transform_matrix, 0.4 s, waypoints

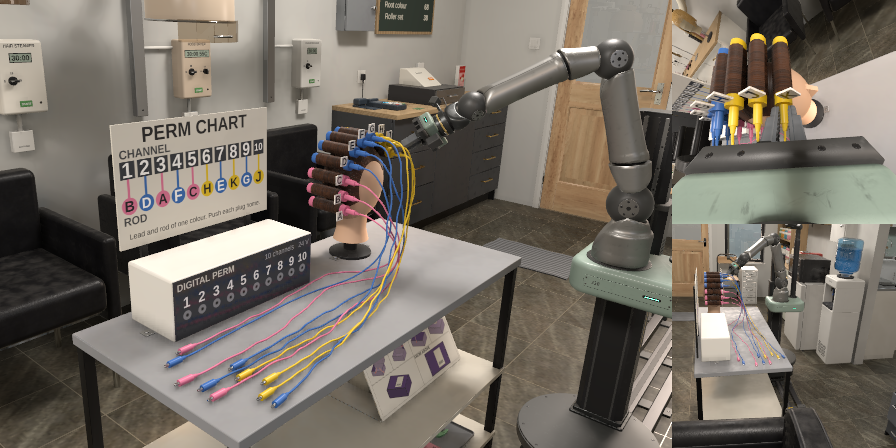R 368 -526 1092, 41 -70 -58, -82 0 -57, 11. Base. Camera 1755 365 1429, -74 -59 -32, -63 77 4
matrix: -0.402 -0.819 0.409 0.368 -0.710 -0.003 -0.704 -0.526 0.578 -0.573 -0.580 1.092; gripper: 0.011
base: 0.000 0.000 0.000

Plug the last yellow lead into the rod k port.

matrix: -0.408 -0.819 0.402 0.367 -0.706 0.004 -0.708 -0.524 0.578 -0.573 -0.580 1.092; gripper: 0.022
base: 0.000 0.000 0.001
